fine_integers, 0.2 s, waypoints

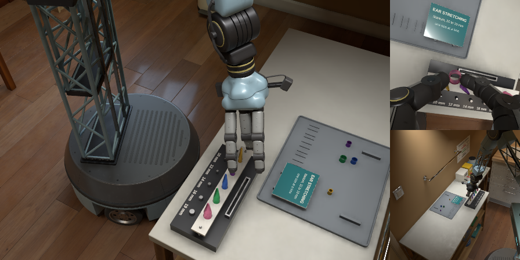R 483 -500 155, 26 -24 -94, -20 -96 19, 16, tips 0 -21 176, 30 106 170, 0 18 178, -30 106 170. Base. Camera 406 -1126 881, -7 66 -75, 100 10 0
48295,-50002,15533,28811,-2541,4117,1553,0,-2073,17565,3034,10646,17004,0,1810,17761,-3034,10625,17007,0,0,0

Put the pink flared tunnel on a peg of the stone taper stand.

44028,-53895,15293,29443,-2505,3523,93,0,-1707,17461,3034,10680,16977,0,1339,17595,-3034,10656,16982,20,-1,-1
